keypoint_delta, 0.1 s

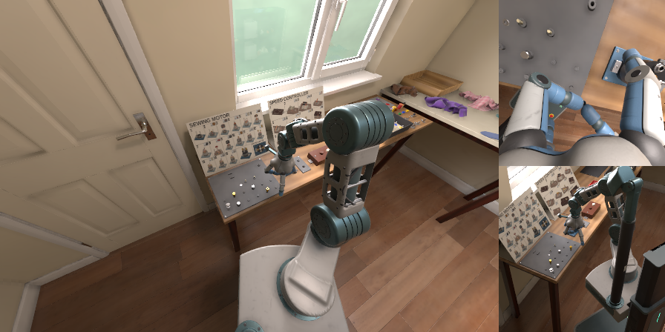R 149 672 499, 0 100 8, 100 0 -1, 3, tips 0 -10 128, 98 0 155, 0 11 128, -98 0 156. Base. Head -1 50. Camera 1495, 0 77 64, 100 0 0

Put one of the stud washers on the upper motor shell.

R520490525497500490485500505t500504497i500500500m500494495r501500500 B500500500
